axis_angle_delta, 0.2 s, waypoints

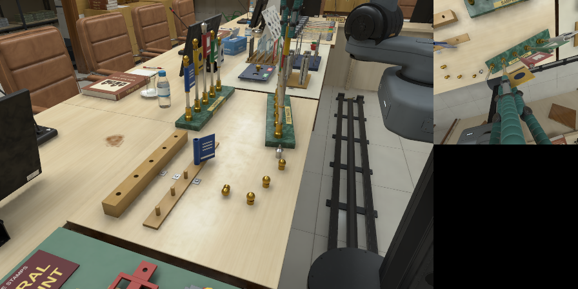R 433 -158 351, 3 2 -100, 46 -89 -1, 17. Base. Camera 295 844 535, 30 -80 -52, -94 -35 0

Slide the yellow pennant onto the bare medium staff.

position: 0.0 0.0 -0.5; gripper: 1.3
